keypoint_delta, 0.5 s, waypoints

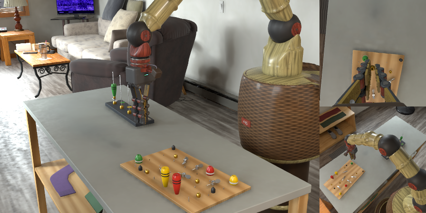R -71 466 1307, 0 100 -1, 72 1 70, 9. Base. Camera 628, -1 31 95, 100 3 0

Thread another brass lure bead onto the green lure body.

R469454607507500510495499497 B500500500
